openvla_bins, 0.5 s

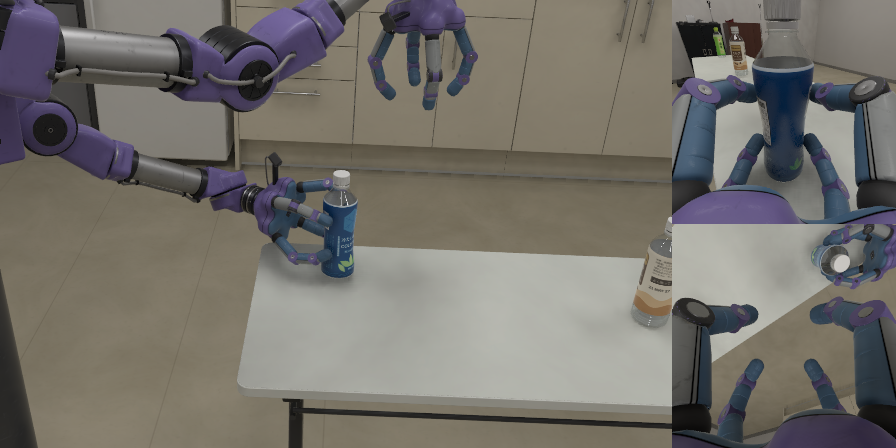R 149 -237 1377, 2 86 52, -13 -51 85, 90, tips 0 -55 179, 55 0 179, 0 55 179, -55 0 179. L -3 10 1537, 83 30 -46, -37 -33 -87, 83, tips 0 51 179, 51 -1 178, 0 -51 178, -51 0 178. Camera 883, 4 -86 -51

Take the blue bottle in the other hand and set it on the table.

128 128 128 128 128 128 117 128 128 128 128 128 128 128 128 128 128 128 128 128 130 129 128 128 128 116 128 137 129 137 124 130 131 120 129 120 131 129
